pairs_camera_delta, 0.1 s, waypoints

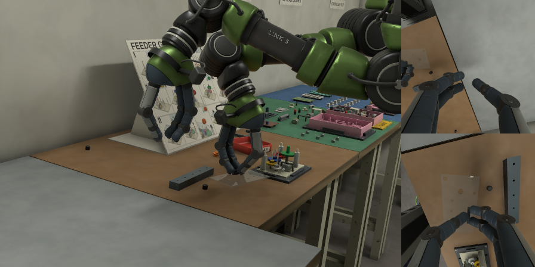R 78 69 1119, -8 97 24, -80 -21 56, 0, tips 0 -8 144, 12 11 146, -12 7 146. L -63 -3 970, -9 96 25, -81 8 -59, 14, tips 0 16 146, 12 -15 147, -12 -15 146. Base. Camera 391, 9 -96 -25

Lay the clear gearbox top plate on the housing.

R: position x=+10 y=-20 z=+3 rotation rx=-0.6 ry=-12.0 rz=+7.5 grip=-1 thumb thumb_x=+0 thumb_y=+10 thumb_z=-4 index index_x=+0 index_y=-7 index_z=-3 middle middle_x=+0 middle_y=-9 middle_z=-4 | L: position x=+0 y=+0 z=+0 rotation rx=+0.4 ry=+0.1 rz=-0.4 grip=+1 thumb thumb_x=+0 thumb_y=+1 thumb_z=+0 index index_x=+0 index_y=+0 index_z=+0 middle middle_x=+0 middle_y=+0 middle_z=+0 | base forward=+0 left=+0 turn_left=+0.0
